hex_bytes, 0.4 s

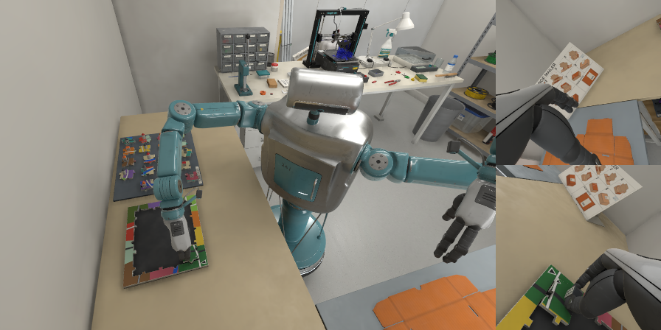R -154 733 378, 2 100 -1, 28 -2 -96, 2, tips 15 35 124, 16 60 126, 6 44 65. L 455 451 292, 0 100 0, 59 0 81, 96, tips 15 12 123, 21 -106 124, 4 -106 125. Base. Camera 1578, 3 68 74, 100 -5 0

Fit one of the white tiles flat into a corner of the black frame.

7F77F282D7E2806839FF9800800800800800800800800800800800800800800800000800800800800800800800800800800800800
